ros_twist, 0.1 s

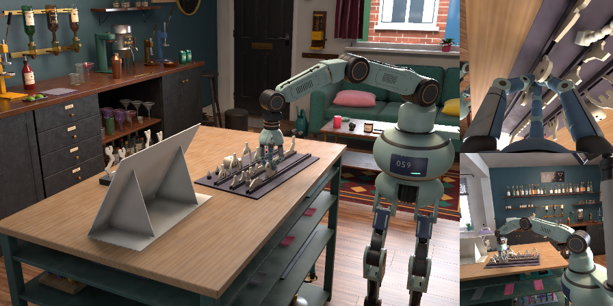R 513 -451 63, 1 0 -100, -14 -99 0, 0, tips 0 -11 146, 5 4 146, -6 4 144. Base. Camera 2088 146 683, -85 -41 -32, -44 90 0

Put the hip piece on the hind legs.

twist: {linear: {x: -0.076, y: 0.007, z: 0.106}, angular: {x: 0.00, y: 0.00, z: -0.09}}
gripper: {position: 0.026}
thumb: {thumb_x: 0.000, thumb_y: 0.000, thumb_z: 0.000}
index: {index_x: 0.000, index_y: 0.000, index_z: 0.000}
middle: {middle_x: 0.000, middle_y: 0.000, middle_z: 0.000}
cmd_vel: {linear: {x: 0.000, y: 0.000}, angular: {z: 0.00}}
